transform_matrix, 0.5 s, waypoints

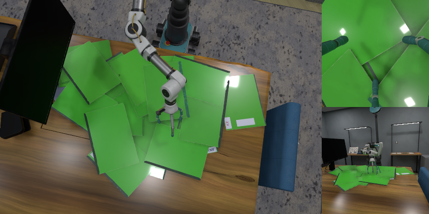R 824 138 42, 44 16 -88, -82 -33 -47, 126, tips 0 -69 200, 60 34 200, -61 35 199. Base. Camera 1072 135 1418, -24 -6 -97, -25 97 1
matrix: 0.368 -0.819 0.441 0.824 -0.930 -0.334 0.156 0.138 0.019 -0.467 -0.884 0.042; gripper: 0.126; thumb: 0.000 -0.069 0.200; index: 0.060 0.034 0.200; middle: -0.061 0.035 0.199
base: 0.000 0.000 0.000

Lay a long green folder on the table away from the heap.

matrix: 0.263 -0.849 0.458 0.776 -0.964 -0.243 0.103 0.098 0.024 -0.469 -0.883 0.042; index: 0.060 0.035 0.199; middle: -0.060 0.035 0.199
